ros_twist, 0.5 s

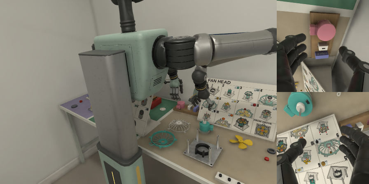R 434 -180 154, 38 4 -92, 22 97 14, 71, tips 0 -45 145, 23 43 146, 0 44 147, -23 43 146. L 547 49 135, 22 -12 -97, 97 5 22, 69, tips 0 44 145, 23 -42 146, 0 -43 147, -23 -42 147. Base. Camera -481 -543 655, 66 65 -37, 66 -74 -12

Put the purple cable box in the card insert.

right_twist: {linear: {x: 0.000, y: 0.001, z: 0.000}, angular: {x: 0.00, y: 0.00, z: 0.00}}
right_gripper: {position: 0.071}
right_thumb: {thumb_x: 0.000, thumb_y: 0.000, thumb_z: 0.000}
right_index: {index_x: 0.000, index_y: 0.000, index_z: 0.000}
right_middle: {middle_x: 0.000, middle_y: 0.000, middle_z: 0.000}
right_ring: {ring_x: 0.000, ring_y: 0.000, ring_z: 0.000}
left_twist: {linear: {x: -0.042, y: 0.146, z: 0.030}, angular: {x: 0.05, y: -0.27, z: 0.01}}
left_gripper: {position: 0.070}
left_thumb: {thumb_x: 0.000, thumb_y: 0.000, thumb_z: 0.000}
left_index: {index_x: 0.000, index_y: 0.000, index_z: 0.000}
left_middle: {middle_x: 0.000, middle_y: 0.000, middle_z: 0.000}
left_ring: {ring_x: 0.000, ring_y: 0.000, ring_z: 0.000}
cmd_vel: {linear: {x: 0.000, y: 0.000}, angular: {z: 0.000}}
